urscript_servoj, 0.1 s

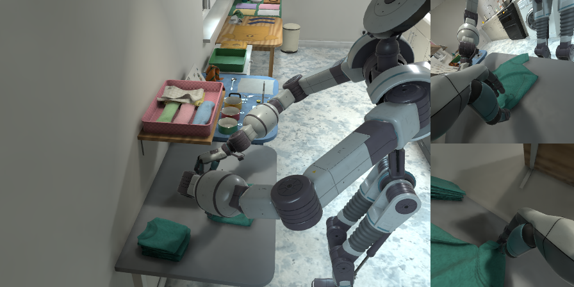R joints 58 39 -77 94 -1 -36 77, 736 -55 781, 30 21 -93, 91 23 35, 0, tips 18 50 153, 30 60 154, 4 60 154. L joints 82 46 -93 81 122 -64 -96, 639 195 833, 1 -8 -100, 41 91 -7, 45, tips 21 -26 153, 30 -91 154, 6 -91 154. Torso joints 537. Base. Camera 456 1285 1892, 13 -82 -56, -99 -15 -1
servoj([1.0149, 0.6772, -1.3509, 1.6460, -0.0133, -0.6362, 1.3402]) # right
rq_move(255) # right
set_thumb([0.018, 0.050, 0.153]) # right
set_index([0.030, 0.060, 0.154]) # right
set_middle([0.004, 0.060, 0.154]) # right
servoj([1.4268, 0.8085, -1.6269, 1.4180, 2.1282, -1.1117, -1.6813]) # left
rq_move(159) # left
set_thumb([0.021, -0.026, 0.153]) # left
set_index([0.030, -0.091, 0.154]) # left
set_middle([0.006, -0.091, 0.154]) # left
set_torso([0.537])
set_base([0.000, 0.000, 0.0000])

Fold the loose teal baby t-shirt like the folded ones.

servoj([1.0148, 0.6772, -1.3508, 1.6469, -0.0143, -0.6374, 1.3401]) # right
set_thumb([0.025, 0.082, 0.139]) # right
set_index([0.028, 0.039, 0.144]) # right
set_middle([0.006, 0.051, 0.149]) # right
servoj([1.4372, 0.8663, -1.6255, 1.4930, 2.1007, -1.0263, -1.5401]) # left
rq_move(156) # left
set_thumb([0.021, -0.025, 0.153]) # left
set_middle([0.006, -0.092, 0.154]) # left
